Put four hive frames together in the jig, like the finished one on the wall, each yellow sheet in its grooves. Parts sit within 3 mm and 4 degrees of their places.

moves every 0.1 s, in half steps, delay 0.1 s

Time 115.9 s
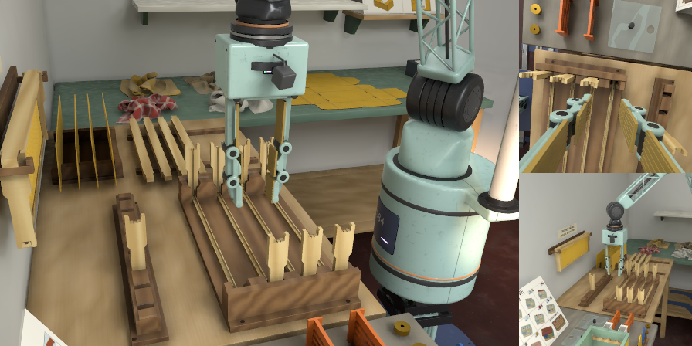C525 R499595438500600500405500469047e568441505

R386498520500500500500
R388504523
R386510522
R388516521
R388522521
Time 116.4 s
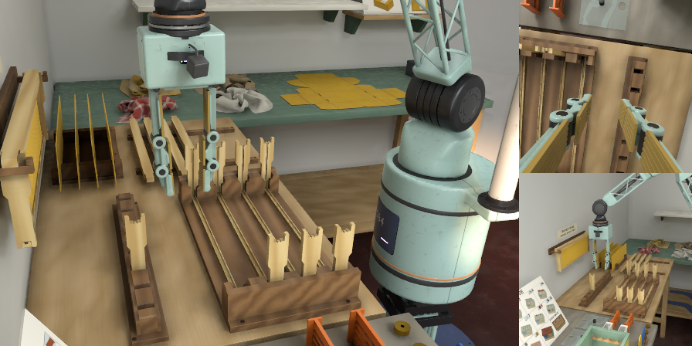C525 R470594444502600500405502469047e551448504

R399530520
R415538517
R446540512
R471534505
R491520503
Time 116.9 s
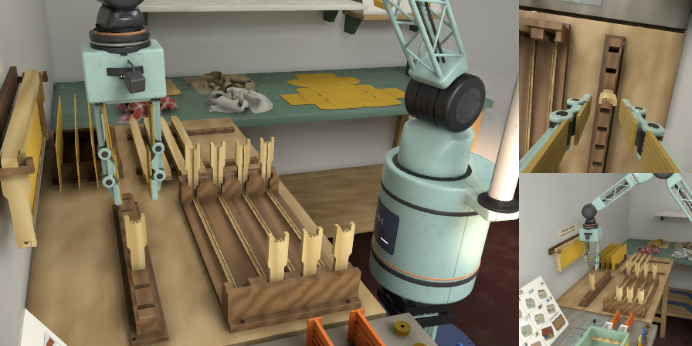C525 R449603448502600500405502469047e535458502

hold
hold
hold
R501512498
R501524498
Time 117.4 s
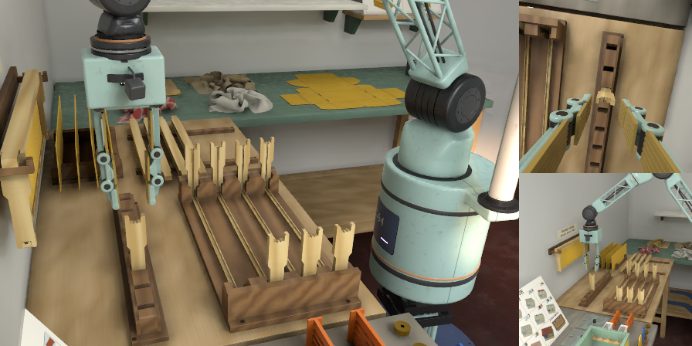C525 R449604448500600500405500469047e534458502

R500538500
R500544500
R500540500
R500530500
R499516502
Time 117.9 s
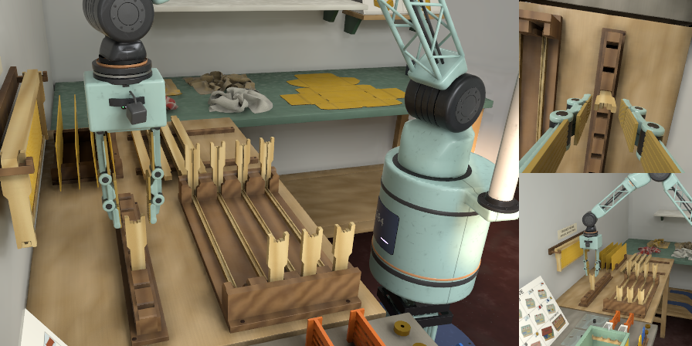C525 R449614448500600500405500469047e531461500

R500508500500500500460
R500504500500500500460
R500502500500500500460
R500502500500500500465
hold
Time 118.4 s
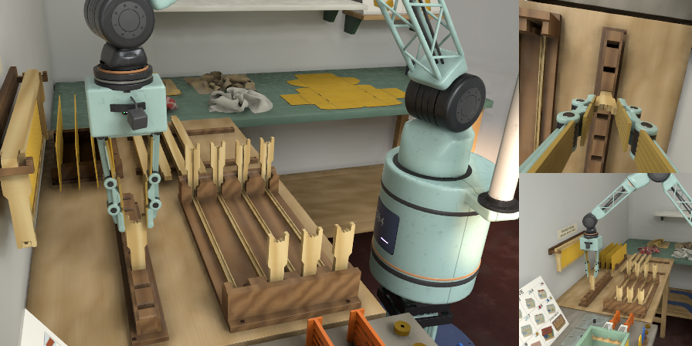C525 R449616448500600500405500469034e530462499

hold
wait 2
R498488499
R500472500
R500448500
R504434499
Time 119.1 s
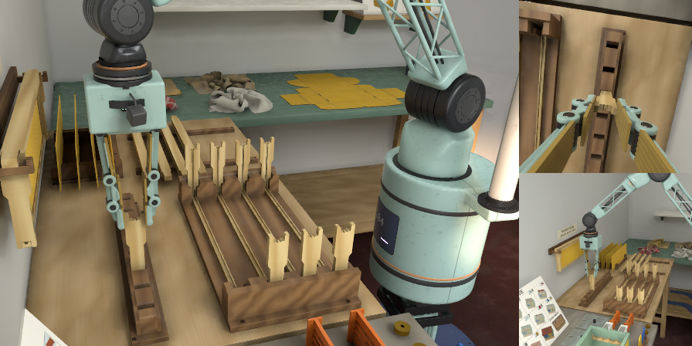C525 R449613448500600500405500469033e531461500

R521432492500500500500
R545442485
R571454475
R593464467
R605474462
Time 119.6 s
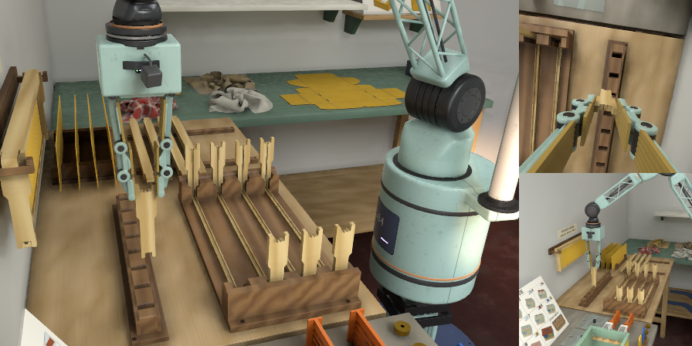C525 R457598445499600500405499469033e542453503

R606480463
R606488463
R606494463
R598504464
R586516469
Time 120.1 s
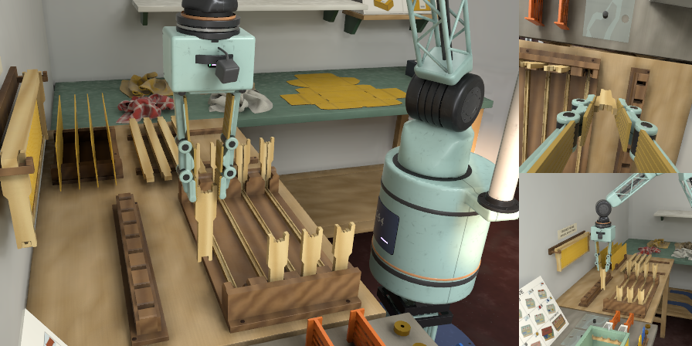C525 R484593435498600500405498469033e560445502

R555524480
R528526490
R508518496
R501508498
hold
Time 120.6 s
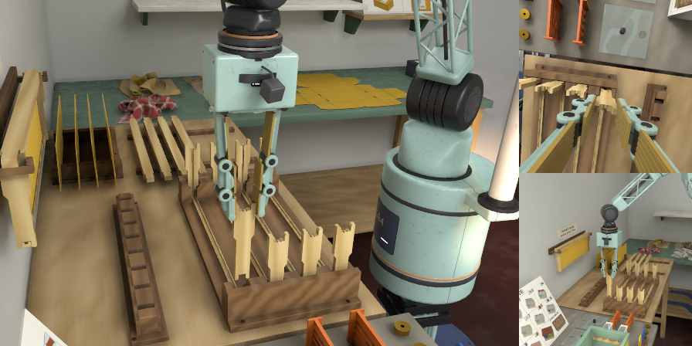C525 R497598430500600500405500469033e564445499

hold
R500512500
R500522500
R500532500
R500536500
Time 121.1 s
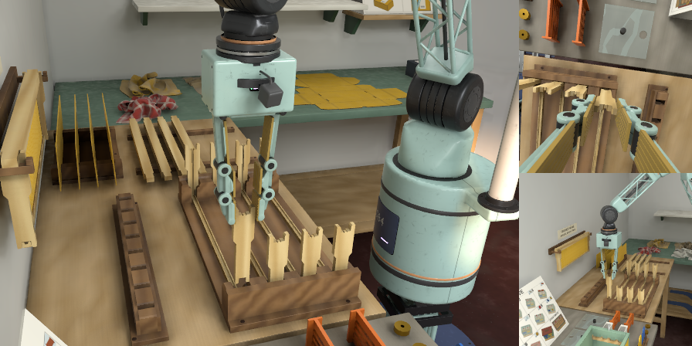C525 R497600430500600500405500469033e563445498

R500546500
R500550500
R500544500
R500534500
R500522500
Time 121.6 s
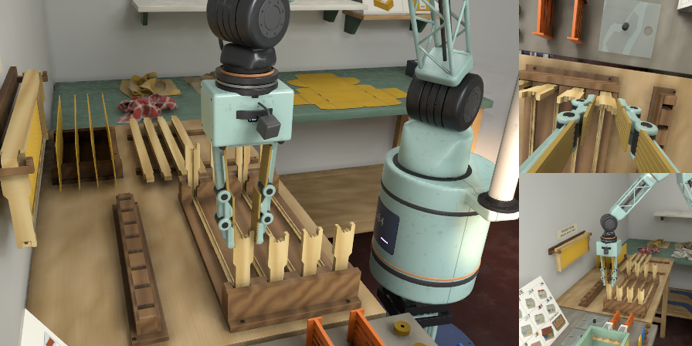C525 R497611430500600500405500469033e558449494

R500510500
R500506500
R500504500
R500504500
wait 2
R500502500500500500510
hold
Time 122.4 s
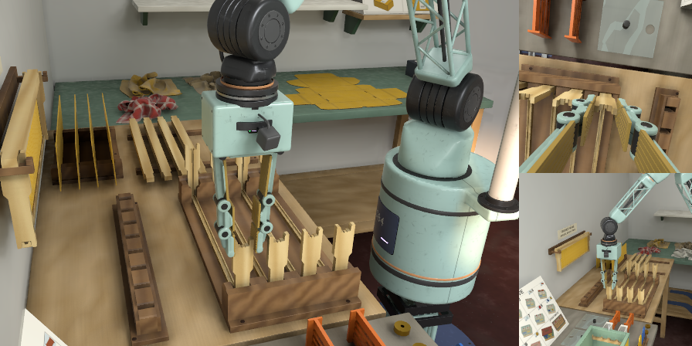C525 R497615430500600500405500469033e557450492

R500500500
R500496500
R500484500
R500472500
R499454502
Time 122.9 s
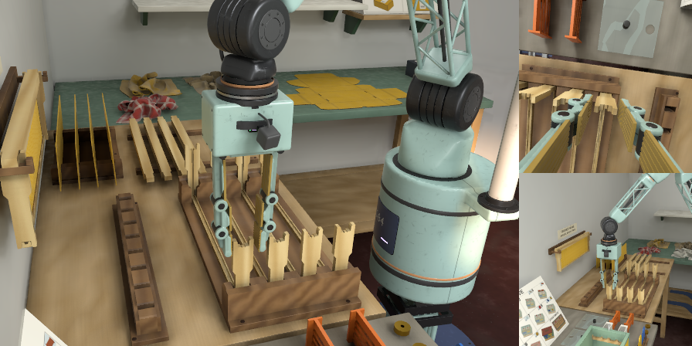C525 R497614430500600500405500469044e558450493

R498442506
R485444527
R470454549
R453466573
R445474587
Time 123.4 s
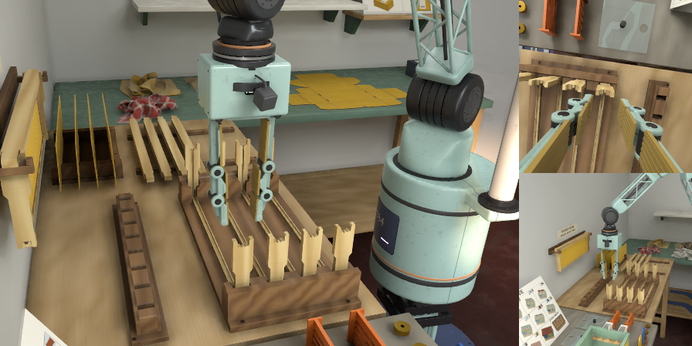C525 R494601435500600500405499469044e562445501

R440482594
R440488596502500501480
R442494597
R441496599
R442498597
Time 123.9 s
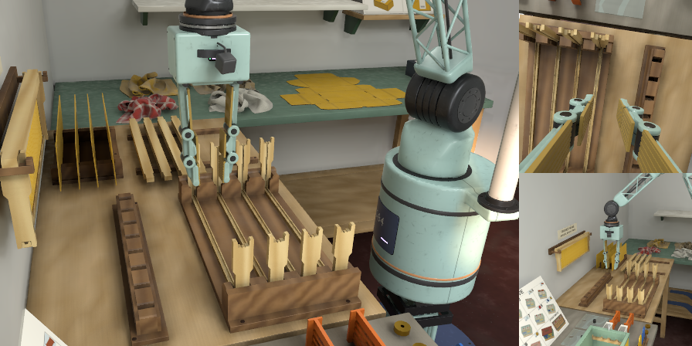C525 R480596459501600498405500469033e558442514

R440498596
R440500596
R439502598
R442502597
R442502597
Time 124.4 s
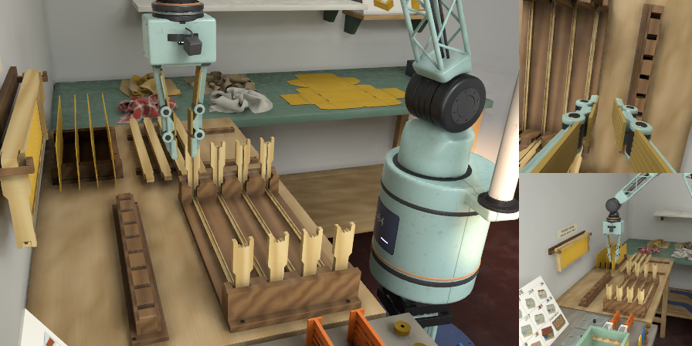C525 R465596485501600498405500469024e552442525

R440504596
R440506596
R440508596
R440506596
R439506598
